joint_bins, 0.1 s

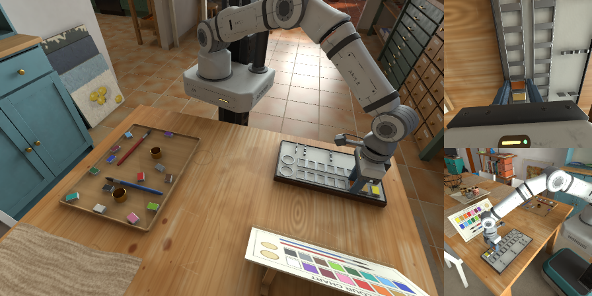R joints -68 60 63 1 56 -36, 318 647 39, -1 1 -100, -97 -24 0, 36. Torso joints 454. Camera 866 519 574, -62 -36 -70, -52 86 1

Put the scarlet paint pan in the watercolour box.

128 127 128 128 129 128 84 128
